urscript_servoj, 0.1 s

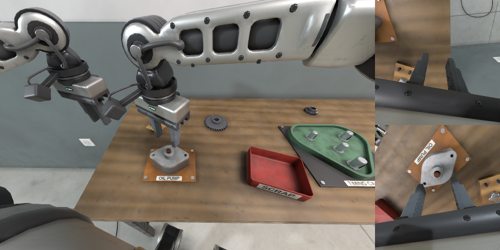R joints 113 -12 -95 85 -67 82 -70, 308 147 955, 0 0 -100, 27 96 0, 46. L joints 113 88 -95 126 -79 104 -140, 306 357 961, 0 0 -100, 0 100 0, 32. Torso joints 333. Base. Head 19 44. Camera 118 26 1210, 68 23 -70, 32 -95 0
servoj([1.9649, -0.2139, -1.6618, 1.4911, -1.1675, 1.4384, -1.2132]) # right
rq_move(147) # right
servoj([1.9646, 1.5352, -1.6501, 2.2059, -1.3744, 1.8152, -2.4508]) # left
rq_move(181) # left
set_torso([0.333])
set_base([0.000, 0.000, 0.0000])
set_head([0.3255, 0.7689])

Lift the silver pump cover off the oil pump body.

servoj([1.9305, -0.2194, -1.6977, 1.5120, -1.2005, 1.3992, -1.1970]) # right
set_base([0.000, 0.000, -0.0002])
